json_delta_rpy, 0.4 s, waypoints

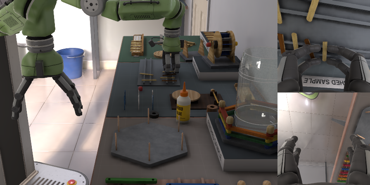R 461 -417 129, 0 0 -100, 89 45 0, 126, tips 18 -74 147, 18 74 147, -18 74 147, -18 -74 147. L 576 254 12, -1 0 -100, -42 91 0, 13, tips 18 15 131, 18 -15 131, -18 -14 131, -18 15 131. Base. Camera 951 -1079 503, -33 86 -39, 93 35 -1

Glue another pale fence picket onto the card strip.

{"right": {"position": {"x": 0.5, "y": 0.0, "z": -0.3}}, "left": {"position": {"x": -0.1, "y": 0.3, "z": -2.0}, "rotation": {"roll": 0.1, "pitch": -0.2, "yaw": -0.1}, "thumb": {"thumb_x": 0.0, "thumb_y": -0.1, "thumb_z": 0.0}, "index": {"index_x": 0.0, "index_y": -0.8, "index_z": 0.2}, "middle": {"middle_x": 0.0, "middle_y": -0.1, "middle_z": -0.1}, "ring": {"ring_x": 0.0, "ring_y": -0.1, "ring_z": 0.1}}, "base": {"forward": -0.1, "left": 0.1, "turn_left": 0.0}}
